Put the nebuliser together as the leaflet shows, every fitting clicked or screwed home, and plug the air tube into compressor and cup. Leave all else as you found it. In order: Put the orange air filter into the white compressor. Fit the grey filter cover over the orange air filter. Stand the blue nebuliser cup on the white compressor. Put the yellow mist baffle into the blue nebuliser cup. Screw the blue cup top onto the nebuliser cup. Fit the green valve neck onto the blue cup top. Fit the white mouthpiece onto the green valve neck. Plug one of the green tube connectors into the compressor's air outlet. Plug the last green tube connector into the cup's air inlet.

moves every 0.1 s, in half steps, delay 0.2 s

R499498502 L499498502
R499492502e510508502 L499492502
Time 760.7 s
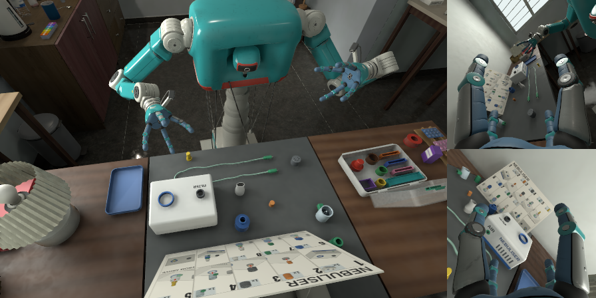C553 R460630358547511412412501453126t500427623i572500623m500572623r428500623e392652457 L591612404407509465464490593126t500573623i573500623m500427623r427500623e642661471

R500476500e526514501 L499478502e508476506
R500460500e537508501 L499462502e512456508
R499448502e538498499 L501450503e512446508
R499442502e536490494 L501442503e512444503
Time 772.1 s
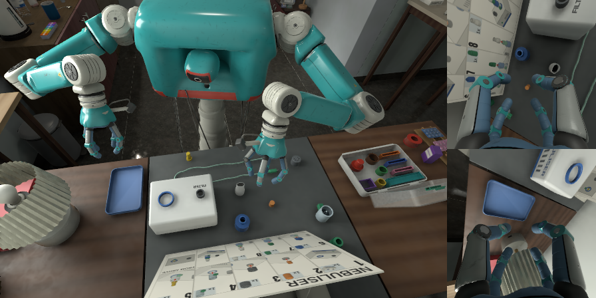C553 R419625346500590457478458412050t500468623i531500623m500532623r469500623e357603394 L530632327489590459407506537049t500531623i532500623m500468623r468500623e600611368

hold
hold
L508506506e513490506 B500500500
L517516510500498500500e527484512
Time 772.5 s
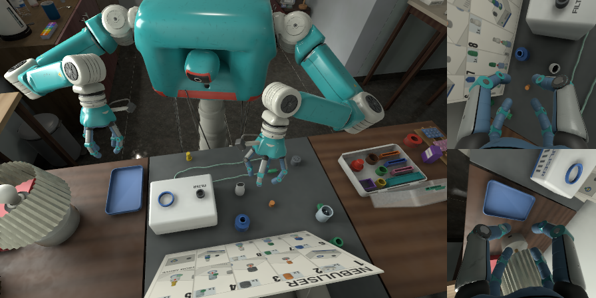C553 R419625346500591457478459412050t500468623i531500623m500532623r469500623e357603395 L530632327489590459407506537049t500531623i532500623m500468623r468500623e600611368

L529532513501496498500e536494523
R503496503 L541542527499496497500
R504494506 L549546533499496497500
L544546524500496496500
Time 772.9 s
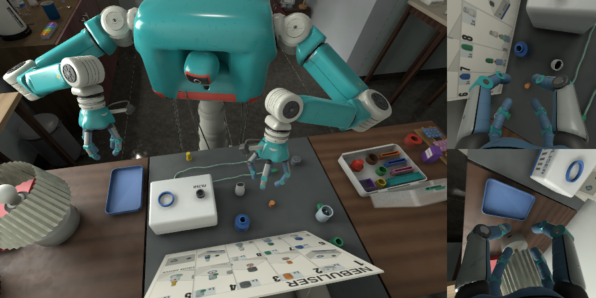C553 R419625345500591457477459412050t500468623i531500623m500532623r469500623e356603394 L536638329491590458407507535049t500531623i532500623m500468623r468500623e607610372

L533538515
L521522512
R500496504 L511508509
R498496504 L503500503
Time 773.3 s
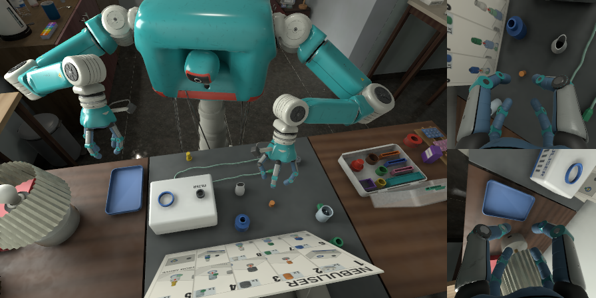C553 R419625345500591458478459412050t500468623i531500623m500532623r469500623e357603394 L543646334494591458406509533049t500531623i532500623m500468623r468500623e612612379

hold
L498498499
hold
hold
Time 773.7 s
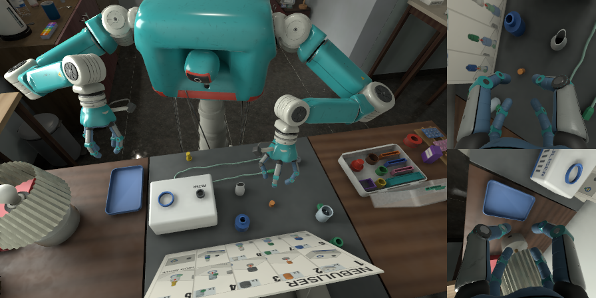C553 R419625345500591457478459412050t500468623i531500623m500532623r469500623e357603394 L544647334494591458406509533049t500531623i532500623m500468623r468500623e614612381

L500508491510502498500t500496500i495500500m500505500r505500500
L497518481520504494500
L496528474529506493500t500496500i495500500m500505500r505500500
L495532472532508492500t500496500i495500500m500505500r505500500
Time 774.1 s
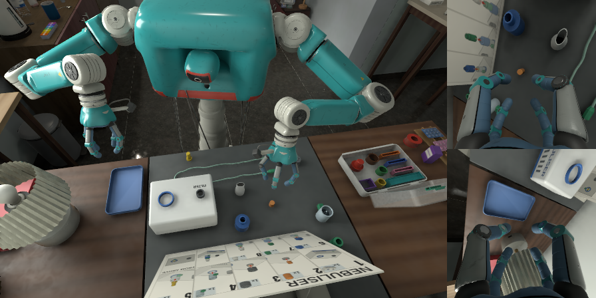C553 R419625346500590457478459412050t500468623i531500623m500532623r469500623e357603394 L544649332495593465407508535044t500529623i529500623m500471623r471500623e612612378

L496532470535510491500t500496500i496500500m500504500r504500500
L498534471535510491500t500496499i494500498m500506498r506500498
L496538474529506493500t500488495i481500492m500519492r519500492
L497542481521504496500t500497499i494500498m500506498r506500498
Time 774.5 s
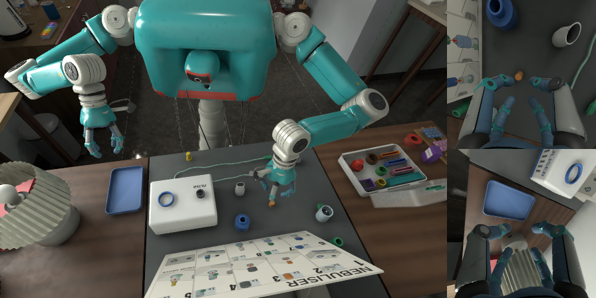C553 R419625346500590457478459412050t500468623i531500623m500532623r469500623e357603394 L543656327498599486409504542035t500525623i524500623m500476623r475500623e606612373

L500538491512504499500t500492497i488500495m500512495r512500495
L501532498503502499500t500506503i509500504m500491504r491500504
L499518502
L499504502t500506503
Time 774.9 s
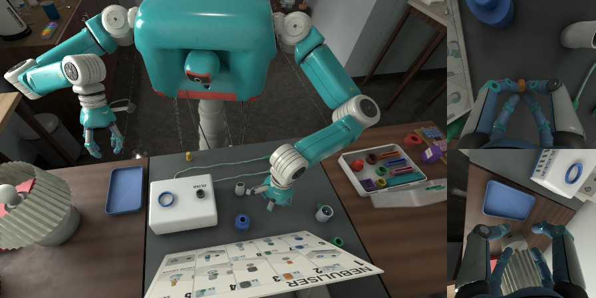C553 R419625345500591457478459412050t500468623i531500623m500532623r469500623e357603394 L543665324500600500411500545016t500517620i513500619m500487619r487500619e599615369

hold
hold
Lt500492500i492500500m500508500r508500500
Lt500495499i496500499m500504499r504500499
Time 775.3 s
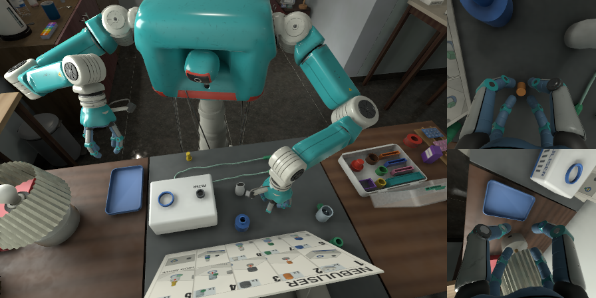C553 R419625345500591457478459412050t500468623i531500623m500532623r469500623e357603394 L543666324500600500411500545032t500523623i522500623m500478623r478500623e599615369

Lt500486494i480500491m500520491r520500491
Lt500495500i496500500m500504500r504500500
Lt500498502
Lt500499500i498500500m500501500r502500500
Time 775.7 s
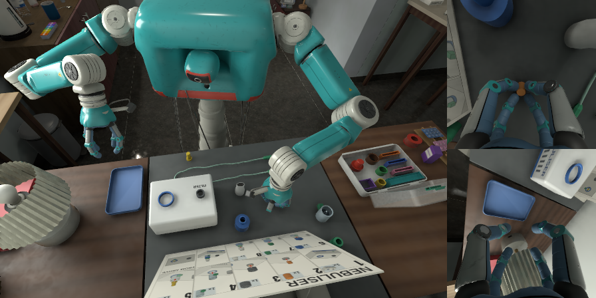C553 R419625345500591458478459412050t500468623i531500623m500532623r469500623e357603394 L543666324500600500411500545012t500514621i512500620m500488620r488500620e599615369

L499492502i495500497m500505497r505500497
L499478502t500494497i491500496m500510496r510500496
L489460500
L470444500t500496499i495500499m500505499r506500499
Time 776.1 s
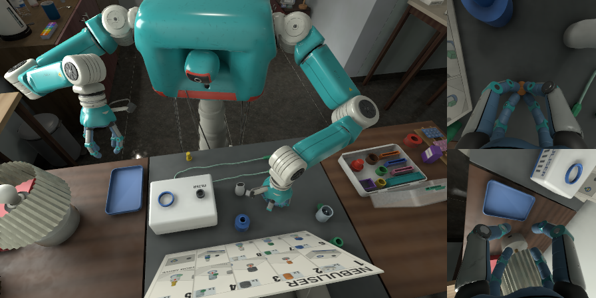C553 R419625345500591458478459412050t500468623i531500623m500532623r469500623e357603394 L543664324500600500411500545012t500513622i512500621m500488621r488500621e599614369

L445440500i495500498r505500498
L424444499
L412450500i494500497r506500497e434466455
L408450501e433452455
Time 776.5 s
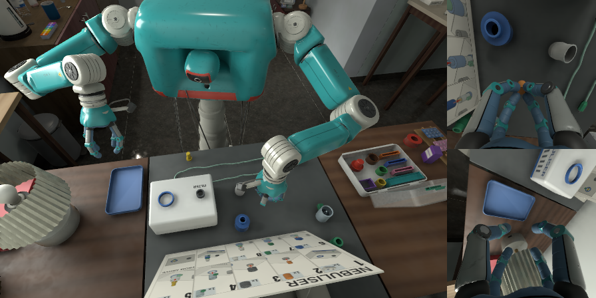C553 R419625345500591457478459412050t500468623i531500623m500532623r469500623e357603394 L532653323500600500411500545010t500513622i512500622m500488622r488500622e592610362

L410448500e428450459
L410450500e423458466
L410450500e423450470
L410450500e419448475
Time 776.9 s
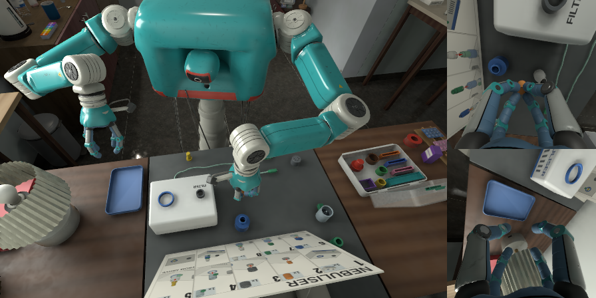C553 R419625345500591457478459412050t500468623i531500623m500532623r469500623e357603394 L515644322500600500411500545010t500513622i512500622m500488622r488500622e580603355

L413452498r506501497e420458484
L419456501r506501497e421470491
L434462501498500499500r506501497e432476496
L453472501r506501497e450486500
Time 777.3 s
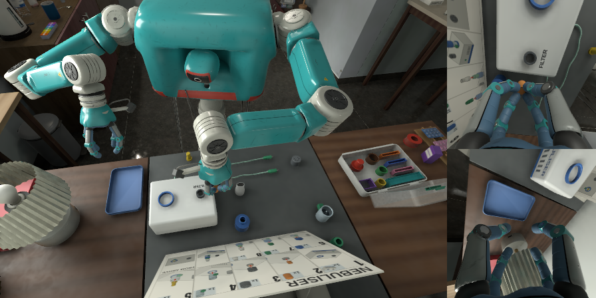C553 R419625345500591457478459412050t500468623i531500623m500532623r469500623e357603394 L496635322500600500411500545010t500513622i512500622m500488622r488500622e564593350

L473482501i494501498r506501497e471492500
Li494501498r506501497
Li494501497m500505497r506501496
L502498501i494501497r506501497
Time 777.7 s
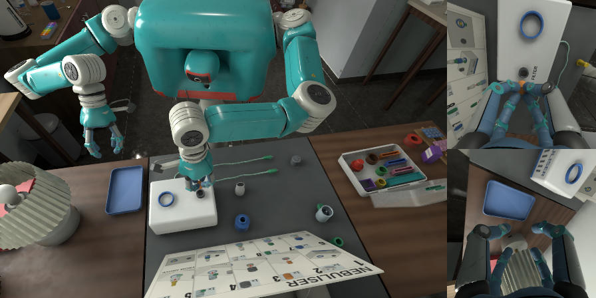C553 R419625345500591458478459412050t500468623i531500623m500532623r469500623e357603394 L487630321500600500411500545010t500513622i512500622m500488622r488500622e552589349

Li494501497r506501497
L499504502i494501497r506501497
L498518504i494501497m500504498r506501497
L496532505t500497499i494501497r506501497
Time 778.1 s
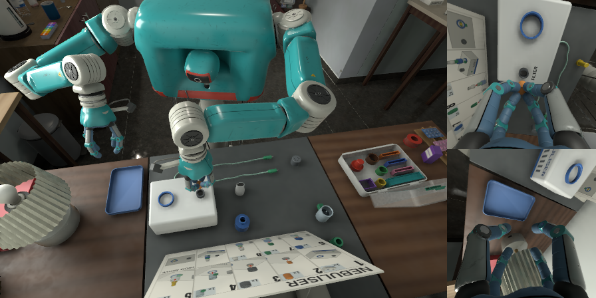C553 R419625345500591457478459412050t500468623i531500623m500532623r469500623e357603394 L487630321500600500411500545010t500513622i512500622m500489621r488500622e552589349

L496540505499500502500i494501497r506501497
L497538503i494502497r506502497
L498532504i494502497r506502497
L499524502i494502497r506502497
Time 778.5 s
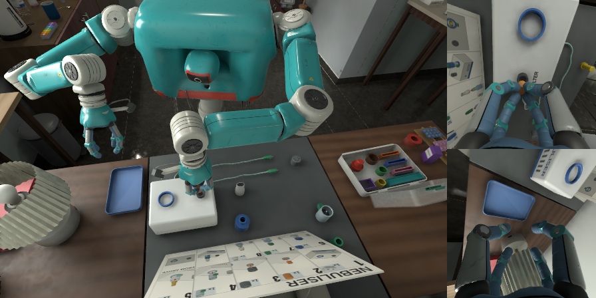C553 R419625345500591458478459412050t500468623i531500623m500532623r469500623e357603394 L486638322499600500411500545010t500513623i512500622m500489621r488500622e552593350

L499520502t500497498i494502497r506502497
L499514502i494502497r506502497
L499506502t500497498i496500498m500505498r504500498
Lt500496498i495500497m500505498r504500498
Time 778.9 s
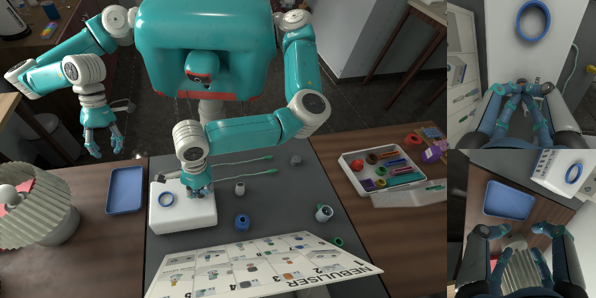C553 R419625345500591457478459412050t500468623i531500623m500532623r469500623e357603394 L486643322499600499411500545005t500510621i508500620m500492620r493500620e552596350

Lt500498500i497500499m500503500r502500500
Lt500499500i498500499
Li497500499m500503499
L502500501t500501500i500500499m500500499r499500500
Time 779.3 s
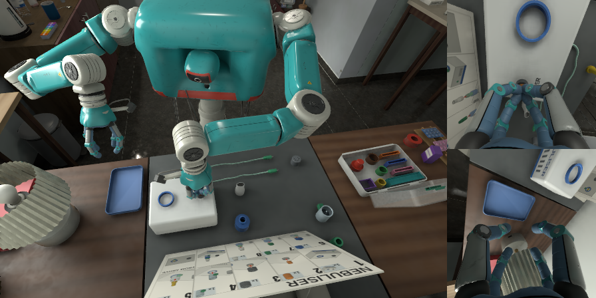C553 R419625346500591457478459412050t500468623i531500623m500532623r469500623e357603394 L486643322499600499411500545003t500509621i507500620m500493620r493500620e552596350

Lt500511501i511500502m500489502r488500502
L500498500t500522502i523500503m500477503r476500503
L500494500t500524502i526500503m500474504r473500504
L501486503m500480502r473500503
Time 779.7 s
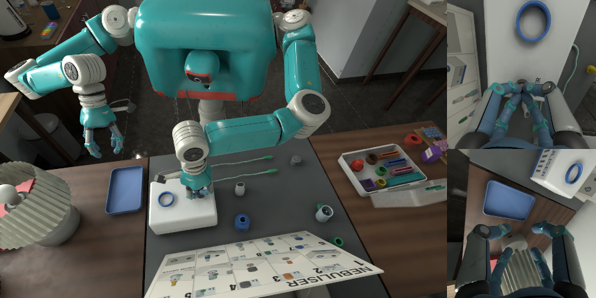C553 R419625345500591458478459412050t500468623i531500623m500532623r469500623e357603394 L486643322499600499411500545012t500515622i512500621m500489620r490500619e552596350

L501474503r486500501
L517468510500504500500t500502500r495500500
L544472524500512500500
L571482536500520500500r501500500
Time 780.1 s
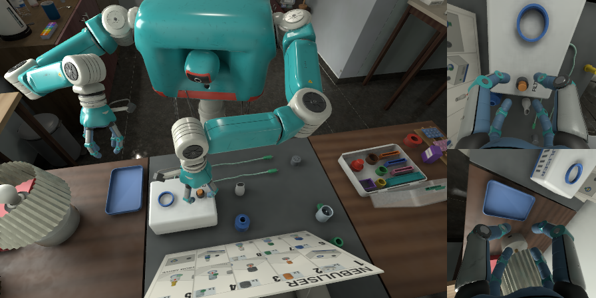C553 R419625345500591458478459412050t500468623i531500623m500532623r469500623e357603394 L487639322499600499411500546056t500535623i534500623m500466623r464500623e554594350

L589496546502526501500
L597504552503528499500
L599508553501528498500e603518524
L597508552501528498500
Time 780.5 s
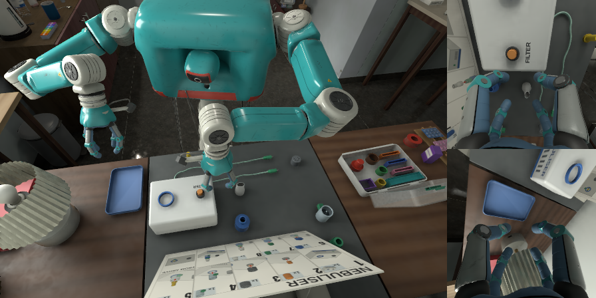C553 R419625345500591458478459412050t500468623i531500623m500532623r469500623e357603394 L504638332499600500421499561057t500535623i535500623m500465623r464500623e573595351

L599508553501528498500
L600506551502528501500
L600506551502528501500
L597508552501528498500
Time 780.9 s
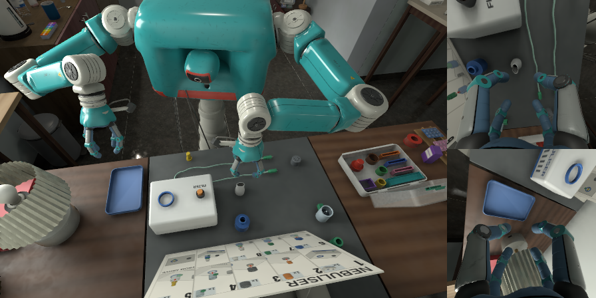C553 R419625345500591458478459412050t500468623i531500623m500532623r469500623e357603394 L523640342500600499433500574057t500535623i535500623m500465623r464500623e589597357

L597508552501528498500
L599508553501528498500
L600508551502528501500
L596508549502528501500
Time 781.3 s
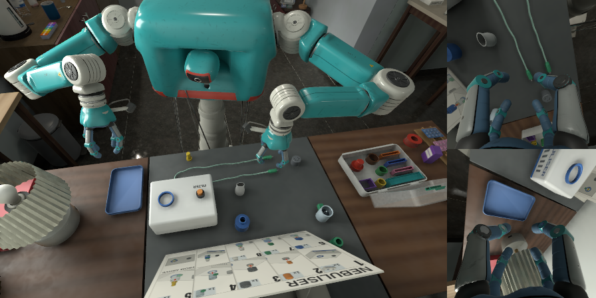C553 R419625345500591458478459412050t500468623i531500623m500532623r469500623e357603394 L544642353500600500450500586057t500535623i535500623m500465623r464500623e610594370

L589506546500526500500
L574504540501522498500
L554502531501516498500
L531502518500510500500
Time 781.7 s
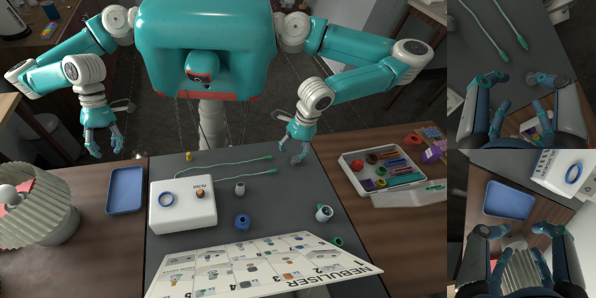C553 R419625346500591458478459412050t500468623i531500623m500532623r469500623e357603394 L563644363499600500468500595057t500535623i535500623m500465623r464500623e627585391

L515500507
hold
hold
hold
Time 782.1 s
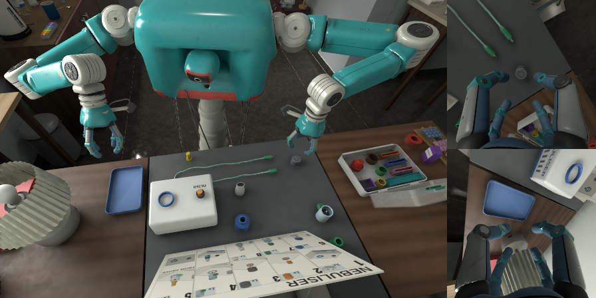C553 R419625346500591457478459412050t500468623i531500623m500532623r469500623e357603394 L569645367500600500474500597057t500535623i535500623m500465623r464500623e631578401

L500512500500496500500t500498500i498500500m500502500r501500500
L500530500500494500500t500490498i487500497m500513497r513500497
L501552498500490500500t500496500i497500500m500503500r503500500
L503566497500488500500t500492498i489500497m500511497r511500498
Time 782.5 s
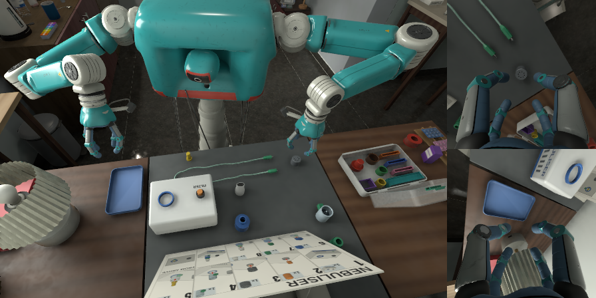C553 R419625346500590457478459412050t500468623i531500623m500532623r469500623e357603394 L569647366500600500472500596055t500534623i534500623m500466623r465500623e631579401

L503572499500488500500t500502500i503500501m500497501r498500501
L500568500500492500500t500502501r498500501
L500552500t500504501
L500534500
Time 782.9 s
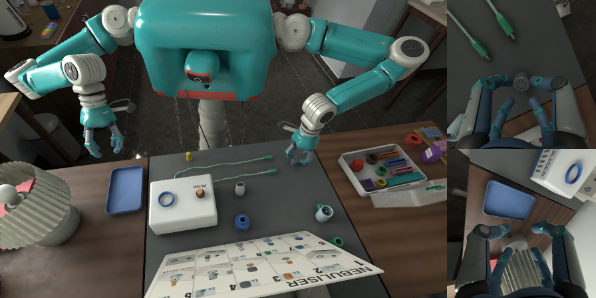C553 R419625346500591457478459412050t500468623i531500623m500532623r469500623e357603394 L570661366500600500465500593042t500528622i527500622m500473622r472500622e631588399

L499516502
L499504502
hold
hold
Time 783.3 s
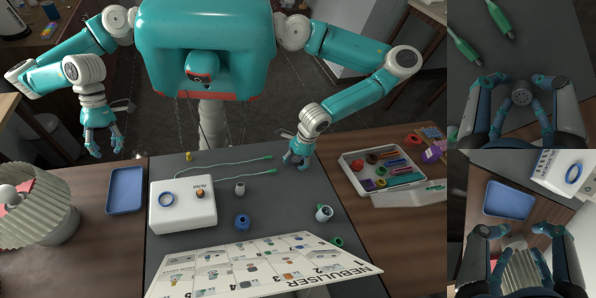C553 R419625346500591457478459412050t500468623i531500623m500532623r469500623e357603394 L569668366500600500464500593048t500531623i531500623m500469623r469500623e630594399

Lt500496500i496500500m500504500r504500500
Lt500488500i488500500m500511500r512500500
Lt500488500m500512500
Lt500488500i488500500m500512500r512500500
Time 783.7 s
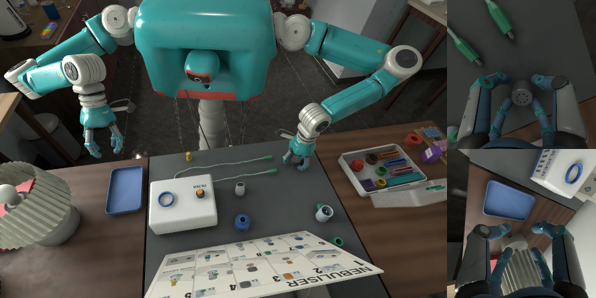C553 R419625346500591457478459412050t500468623i531500623m500532623r469500623e357603394 L569668366500600500464500593041t500527623i528500623m500472623r472500623e630594399

Lt500495498i493500497m500507497r507500497
Lt500485491i477500487m500523487r523500487
L502496501t500475482i464500472m500536472r536500472
L502482501t500471480i461500468m500539468r539500468
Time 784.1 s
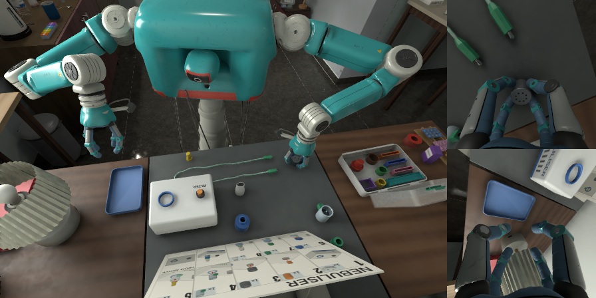C553 R419625346500591457478459412050t500468623i531500623m500532623r469500623e357603394 L569668366500600500464500593027t500520623i520500623m500479623r480500623e630594399

L496466498t500472480i461500468m500539468r539500467
L478454490
L454450480
L431452467
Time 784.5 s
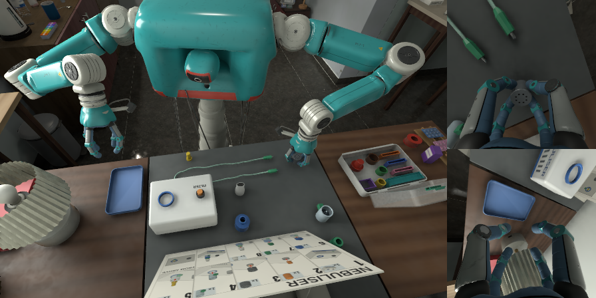C553 R419625346500590457478458412050t500468623i531500623m500532623r469500623e357603394 L568662365500600500464500593024t500518622i519500622m500480622r481500622e630592397

L418458459
L412462456
L409464457498498499500
L409464457
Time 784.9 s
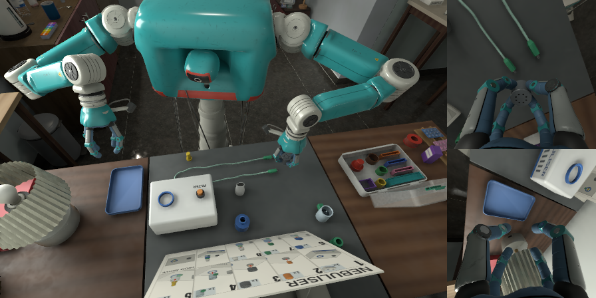C553 R419625346500591457478459412050t500468623i531500623m500532623r469500623e357603394 L554654357500600500464500593024t500518622i519500622m500480622r481500622e623596386

L410464456
L412464456
L411464458
L411464458
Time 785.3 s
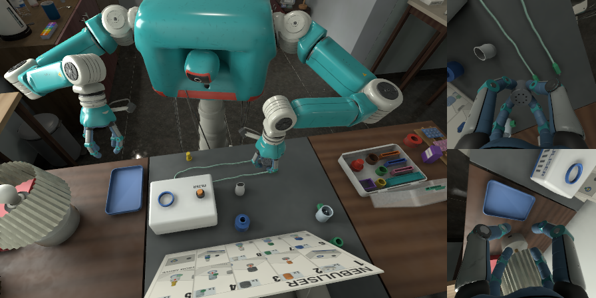C553 R419625346500591457478459412050t500468623i531500623m500532623r469500623e357603394 L535647347500600500463500593024t500518622i519500622m500480622r481500622e606601368

L411464458e409476453
L409464457e412454456
L411464458498502499500e409456464
L411462458e409464473
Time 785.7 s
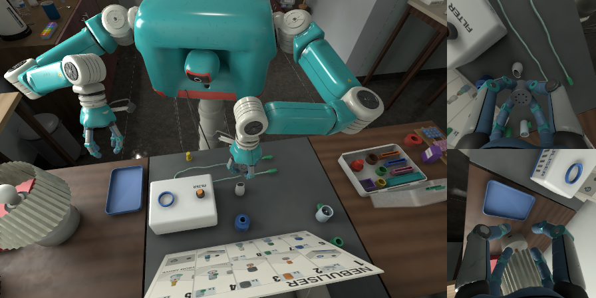C553 R419625345500590457478458412050t500468623i531500623m500532623r469500623e357603394 L516640338500600500463499593024t500518622i519500622m500480622r481500622e587598356

L413464459e408472481
L417466461
L426468465
L444474473
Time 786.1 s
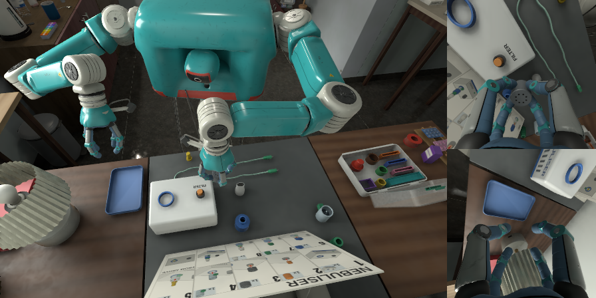C553 R419625345500591458478459412050t500468623i531500623m500532623r469500623e357603394 L497633328500600500464500593024t500518622i519500622m500480622r481500622e567590350

L463482484
L484490493
hold
hold
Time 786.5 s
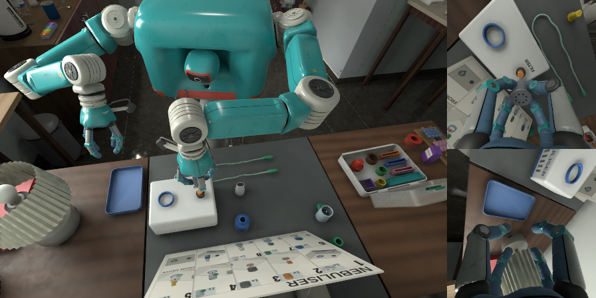C553 R419625345500591457478459412050t500468623i531500623m500532623r469500623e357603394 L486628322500600500464500593024t500518622i519500622m500480622r481500622e552585349

hold
hold
L498512504
L498528504
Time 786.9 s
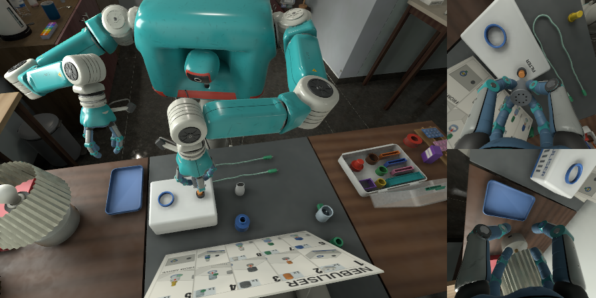C553 R419625345500591458478459412050t500468623i531500623m500532623r469500623e357603394 L486628322500600500464500593024t500518622i519500622m500480622r481500622e552585349

L498544504
L498550504
L498542504
L498532504
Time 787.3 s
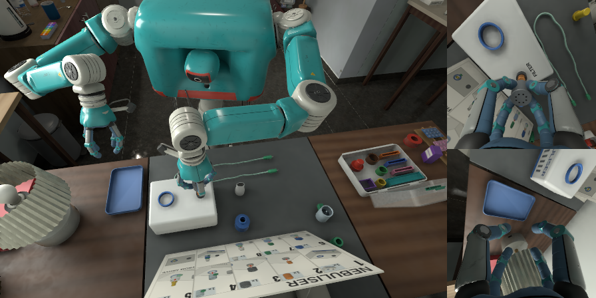C553 R419625345500591458478459412050t500468623i531500623m500532623r469500623e357603394 L486636322500600500464500593024t500518622i519500622m500480622r481500622e552588349

L499524502
L500522500
L502522501
L501522503
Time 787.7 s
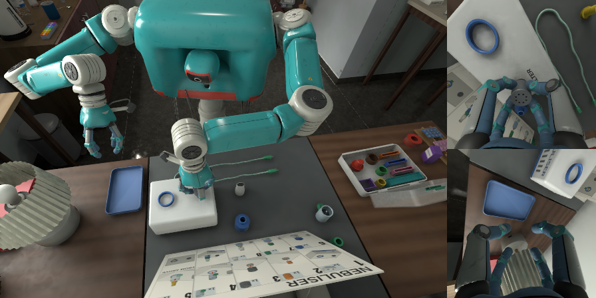C553 R419625345500591458478459412050t500468623i531500623m500532623r469500623e357603394 L485643323500600500464500593024t500518622i519500622m500480622r481500622e552592349

L501528503502500501500i461500468r538500470
L502534501
L502536501
hold
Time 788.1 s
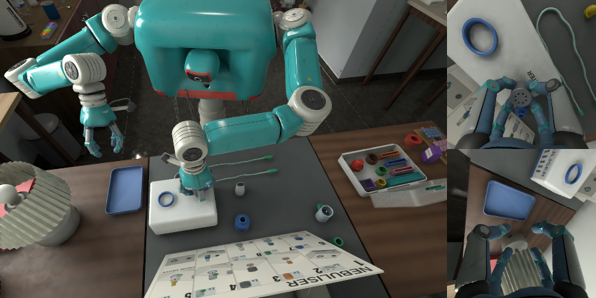C553 R419625346500590457478458412050t500468623i531500623m500532623r469500623e357603394 L485644323499600499464500593024t500518621i519500622m500481621r481500620e552593350

L499500497500500500500
hold
hold
hold
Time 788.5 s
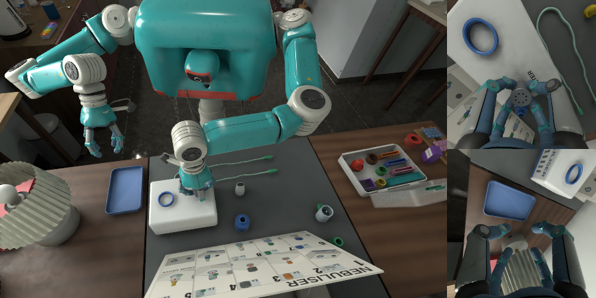C553 R419625345500591458478459412050t500468623i531500623m500532623r469500623e357603394 L485644322500600499464500593024t500518621i519500622m500481621r481500621e552593350

Lt500472480r538500469
L500502500
L502500501
L502498501
hold
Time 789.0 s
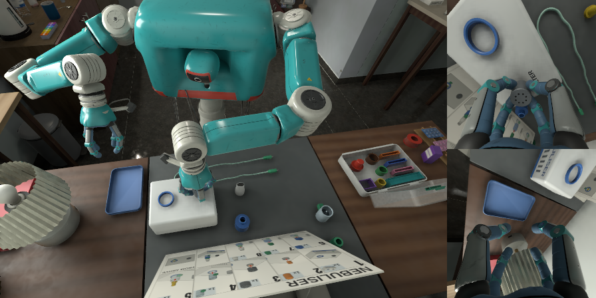C553 R419625346500590457478458412050t500468623i531500623m500532623r469500623e357603394 L485644322499600499464500593024t500518621i519500622m500481621r481500621e552593350

L502496501501500503500
L504494502500500504500
L506494501499500506500
L505496502
